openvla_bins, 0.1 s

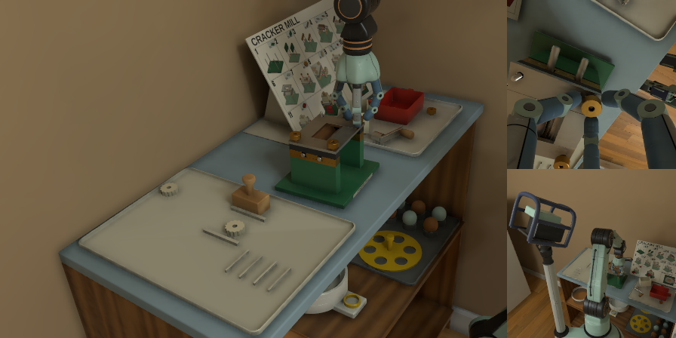R 227 -114 1258, 9 85 51, 76 27 -59, 28, tips 0 -22 147, 19 11 147, -19 11 146. Base. Camera 713, -9 -85 -52

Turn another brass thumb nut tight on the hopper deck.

128 128 128 128 128 128 32 128 128 128 128 128 128 128 128 128 128 128 128
